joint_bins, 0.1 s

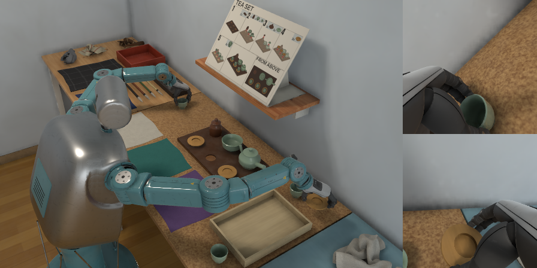R joints 127 52 -104 46 80 -57 51, 757 -560 70, 20 16 -97, 67 -75 1, 72, tips 15 8 124, 21 95 126, 4 94 125. L joints 121 53 -93 80 76 -61 31, 729 352 39, 0 1 -100, -100 0 0, 48, tips 15 -13 124, 22 -77 125, 4 -77 126. Torso joints 58. Base. Camera -155 -1162 1098, 45 67 -59, 84 -55 1

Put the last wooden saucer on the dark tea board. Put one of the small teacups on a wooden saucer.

133 139 127 152 119 123 142 151 128 128 128 128 128 128 128 128 128 128 128 128 128 128 128 128 88 128 128 128 128 128 128 128 128 128 128 128 128 128
